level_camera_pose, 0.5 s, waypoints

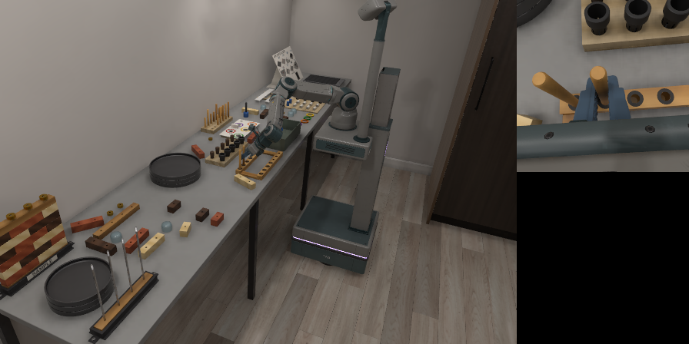R -49 907 1748, -65 71 28, 40 0 92, 11. Base. Camera 980, 2 50 87, 100 -3 0
R488727687435571528540500592011 B500500500

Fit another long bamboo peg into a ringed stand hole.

R488728687435571528540500592000
